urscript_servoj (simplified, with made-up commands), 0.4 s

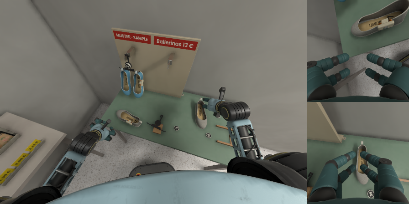R joints -23 21 18 137 15 -74 109, 429 -375 199, 68 -18 -71, -27 -96 -1, 8, tips 19 -12 131, 19 12 131, -19 13 131, -19 -12 131. L joints -29 32 -11 136 2 -64 75, 391 235 113, 63 -1 -77, -57 -67 -46, 32, tips 19 24 109, 19 -24 109, -19 -24 109, -19 24 109. Torso joints 667. Base. Camera 123 -10 688, 58 -7 -81, -12 -99 0
right: servoj([-0.3993, 0.3693, 0.3112, 2.3954, 0.2634, -1.2988, 1.8970])
right: rq_move(236)
right: set_thumb([0.019, -0.012, 0.131])
right: set_index([0.019, 0.012, 0.131])
right: set_middle([-0.019, 0.013, 0.131])
right: set_ring([-0.019, -0.012, 0.131])
left: servoj([-0.5048, 0.5647, -0.1850, 2.3723, 0.0319, -1.1176, 1.3175])
left: rq_move(182)
left: set_thumb([0.019, 0.024, 0.109])
left: set_index([0.019, -0.024, 0.109])
left: set_middle([-0.019, -0.024, 0.109])
left: set_ring([-0.019, 0.024, 0.109])
set_torso([0.667])
set_base([0.000, 0.000, 0.0000])

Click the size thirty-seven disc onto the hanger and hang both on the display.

right: servoj([-0.4075, 0.3669, 0.3491, 2.3938, 0.2596, -1.2922, 1.9061])
right: set_index([0.019, 0.013, 0.131])
right: set_ring([-0.019, -0.013, 0.131])
left: servoj([-0.5014, 0.5641, -0.1852, 2.3749, 0.0334, -1.1234, 1.3171])
left: rq_move(180)
left: set_index([0.019, -0.025, 0.109])
left: set_middle([-0.019, -0.025, 0.109])
left: set_ring([-0.019, 0.025, 0.109])
set_torso([0.666])
set_base([0.000, 0.000, -0.0001])
